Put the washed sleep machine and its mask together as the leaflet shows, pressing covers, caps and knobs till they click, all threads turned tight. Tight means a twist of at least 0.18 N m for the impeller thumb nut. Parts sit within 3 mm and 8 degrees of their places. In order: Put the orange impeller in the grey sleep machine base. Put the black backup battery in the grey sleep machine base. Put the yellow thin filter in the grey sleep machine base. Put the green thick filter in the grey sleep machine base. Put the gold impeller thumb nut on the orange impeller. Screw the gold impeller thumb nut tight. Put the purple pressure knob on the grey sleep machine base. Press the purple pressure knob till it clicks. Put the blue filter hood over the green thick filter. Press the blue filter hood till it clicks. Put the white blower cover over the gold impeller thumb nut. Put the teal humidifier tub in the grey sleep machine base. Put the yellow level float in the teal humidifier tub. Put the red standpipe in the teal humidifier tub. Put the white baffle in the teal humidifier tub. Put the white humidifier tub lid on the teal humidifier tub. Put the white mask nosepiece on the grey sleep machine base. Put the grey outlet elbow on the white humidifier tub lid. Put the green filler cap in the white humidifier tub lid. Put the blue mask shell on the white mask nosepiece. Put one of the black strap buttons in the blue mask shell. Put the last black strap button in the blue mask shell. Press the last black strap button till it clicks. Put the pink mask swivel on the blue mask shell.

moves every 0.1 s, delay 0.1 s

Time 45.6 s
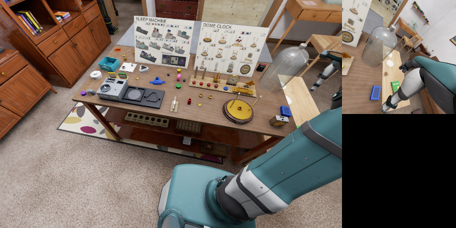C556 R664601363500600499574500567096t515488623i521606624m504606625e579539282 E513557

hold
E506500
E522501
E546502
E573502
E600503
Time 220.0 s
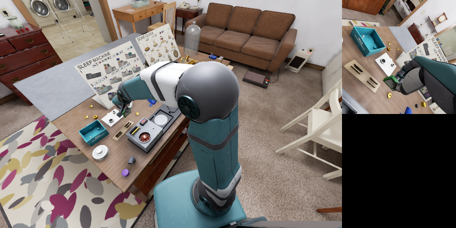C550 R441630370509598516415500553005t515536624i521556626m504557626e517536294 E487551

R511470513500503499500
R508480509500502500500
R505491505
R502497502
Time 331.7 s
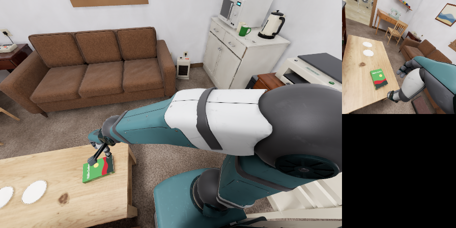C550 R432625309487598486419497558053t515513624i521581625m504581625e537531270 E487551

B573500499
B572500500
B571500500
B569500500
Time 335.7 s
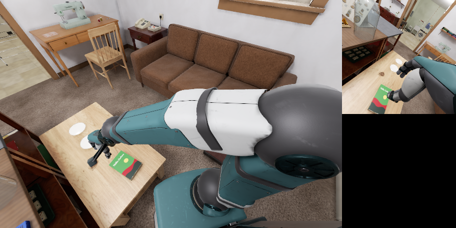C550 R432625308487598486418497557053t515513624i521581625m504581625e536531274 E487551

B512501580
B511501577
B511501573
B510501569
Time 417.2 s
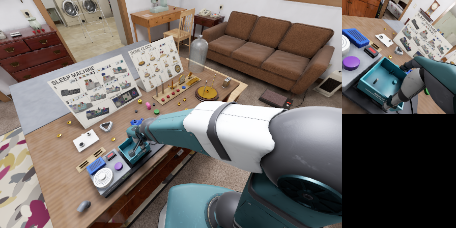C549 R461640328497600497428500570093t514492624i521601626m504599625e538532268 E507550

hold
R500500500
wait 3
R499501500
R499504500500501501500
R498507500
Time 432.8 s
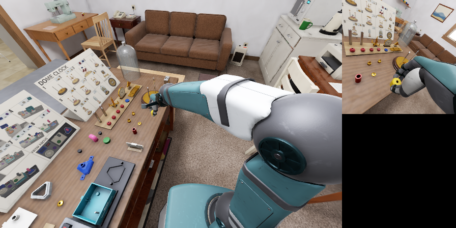C549 R479625365480598495474500596018t515530624i524561625m506564625e539533273 E507550

B501500456
R500500500 B501500468
B501500480
R500500500 B500501492
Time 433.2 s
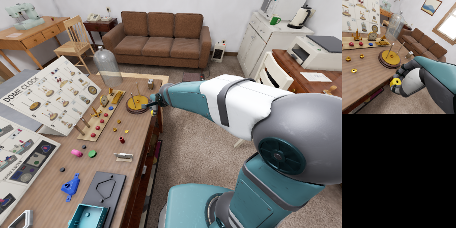C549 R479625365480598495474500596018t515530624i524561625m506564625e539533274 E507550

R499500500 B494501499
B484500501
B472500505
B462500508
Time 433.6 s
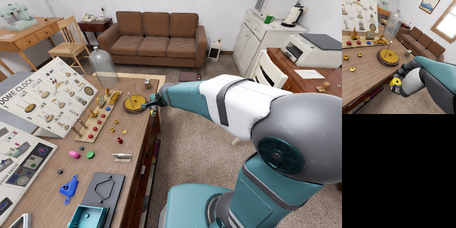C549 R478626365480598495473500596018t515530624i524561625m506564625e539533275 E507550

B453499509
B445499509
B439499507
B435499505
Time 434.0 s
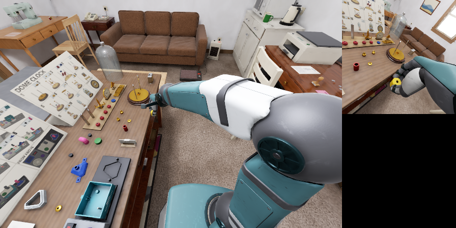C549 R478626365480598495473500596018t515530624i524561625m506564625e540533277 E507550

B433498505
B433498505
B436498503
B440498501
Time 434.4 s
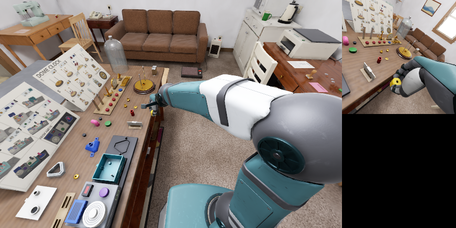C549 R478625365480598495473500596018t515530624i524561625m506564625e540533278 E507550

B446499499
R500500500t502515496i498490497 B454499498
B463499499
B474499499
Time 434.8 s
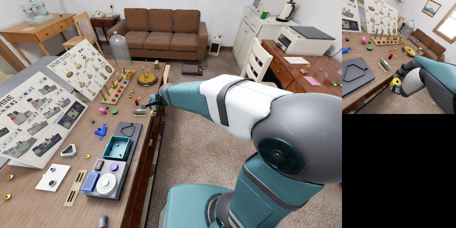C549 R478625365480598495474500596018t515530624i524561626m506564625e540533276 E507550

B485499498
B495499500
B500499508
B501499521
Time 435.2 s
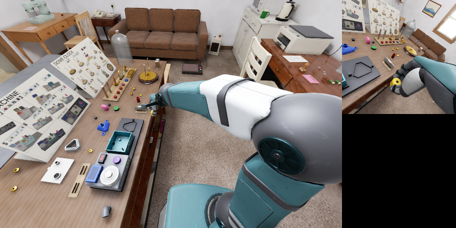C549 R478625365480598495474500596018t515529624i524561626m506563625e539533274 E507550

B500499535
R499500499 B500499547
B500499557
B500499566
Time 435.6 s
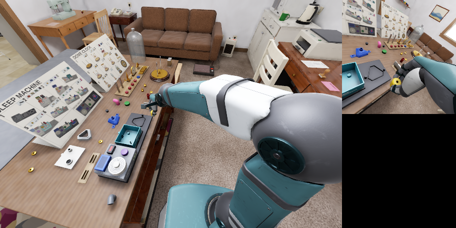C549 R478626365480598495473500596018t515529624i524561626m506563625e540533274 E507550

R500499499 B500499572
B500499575
B500499576
B500499575
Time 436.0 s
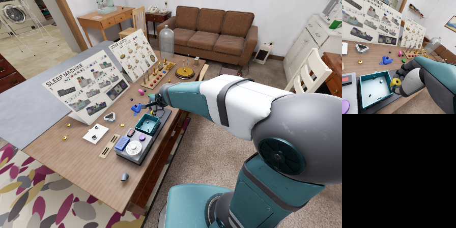C549 R478625365480598495473500596018t515529624i524561626m506563625e540533274 E507550

R499500500 B500499571
B500499566
R500500500 B501499558
B501499548
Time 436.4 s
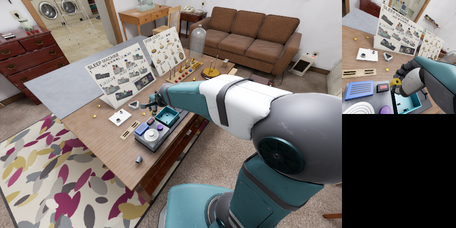C549 R478625365480598495473500596018t515529624i524561626m506563625e540533274 E507550

R501500500 B500499537
B500499525
B501499511
R501500501 B508499502
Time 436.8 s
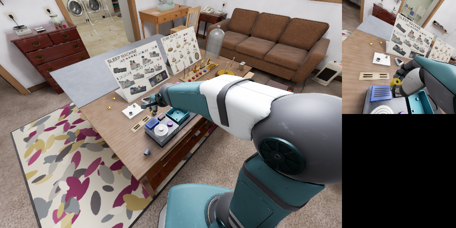C549 R478625365480598495473500596018t515529624i524561626m506563625e540533274 E507550

B522499499
B535499503
B540499509
B534500509
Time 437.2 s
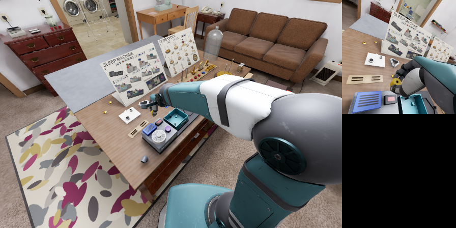C549 R478626365480598495474500596018t515529624i524561626m506563625e539533271 E507550

B519500510
hold
hold
hold
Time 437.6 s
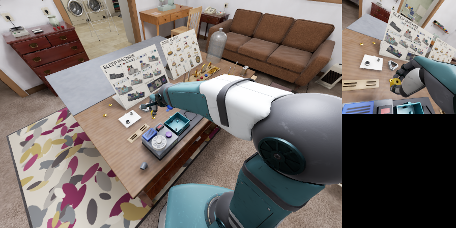C549 R478625365480598495473500596018t515529624i524561626m506563625e540533274 E507550

hold
hold
hold
hold
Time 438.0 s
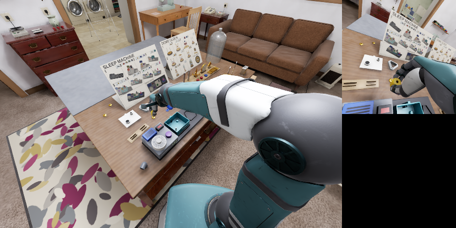C549 R478625365480598495473500596018t515529624i524561626m506563625e539533274 E507550

hold
R500500500
hold
R506498499500501500500
R513496498500502500500
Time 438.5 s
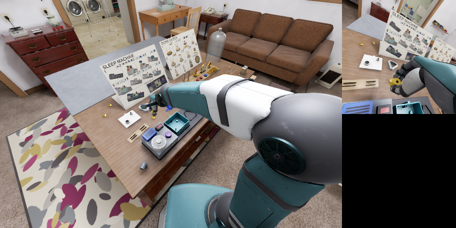C549 R478625365480598495473500596018t515529624i524561626m506563625e539533274 E507550

R525495496500505500500
R536496493500507500500
R541504490500508500500t501515496i498490496m500494498
R542516489500508500500
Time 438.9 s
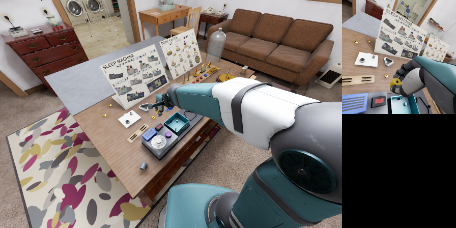C549 R488624363480598496480500598018t515529624i524561626m506563625e544532268 E507550

R539528489500507499500
R534535490500506499500
R525531492499505500500
R517521495499504500500
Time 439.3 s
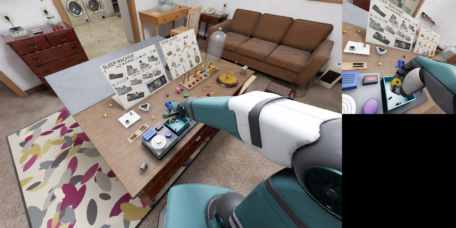C549 R504634358479598499491499600018t514529625i523560625m506563625e546532264 E507550

R510511497
R505504499
hold
hold
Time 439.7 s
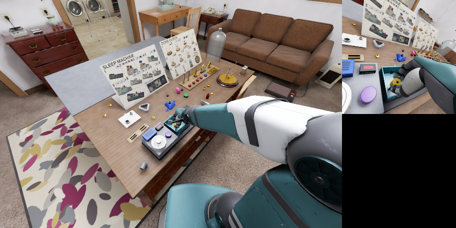C549 R508640356479598499494500600018t514529625i523560625m506563625e546532265 E507550

R501500500500500500500
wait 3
Rt503516495m500495498
hold
R500501500
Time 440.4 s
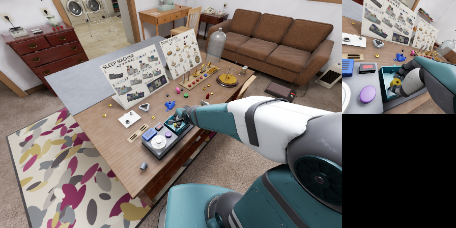C549 R509640356480598499494500600018t514529625i523560625m506563625e546532265 E507550

R499503500
R498507501499500500500
R498509501499501500500
R499509500499501501500
